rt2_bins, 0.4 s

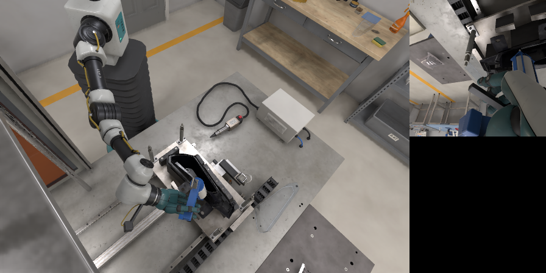R 530 -765 425, 98 -17 5, 9 23 -97, 72, tips 0 13 125, 27 111 122, 3 90 126, -11 76 125, -24 86 108. Base. Camera 496 -915 1182, 4 51 -86, 99 12 11

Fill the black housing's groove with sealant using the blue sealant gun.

0 127 127 127 129 129 127 104 128 128 128 128 128 128 128 128 128 128 128 128 128 128 128 128 128 128
